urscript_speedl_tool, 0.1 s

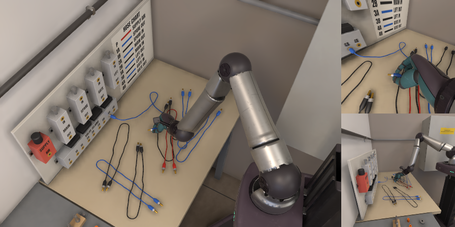R -70 1247 841, -56 83 6, 10 0 100, 2, tips 16 35 124, 16 59 125, 7 45 64, -10 43 57, -22 41 52. Base. Camera 1280, 0 80 59, 100 0 0

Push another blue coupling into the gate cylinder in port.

speedl(in_tool([0.000, 0.000, 0.000, 0.00, 0.00, 0.00]), a=5)
rq_move(255)
set_thumb([0.000, 0.000, 0.000])
set_index([0.000, 0.000, 0.000])
set_middle([0.000, 0.000, 0.000])
set_ring([0.000, 0.000, 0.000])
set_little([0.000, 0.000, 0.000])
set_base([0.000, 0.000, 0.00])
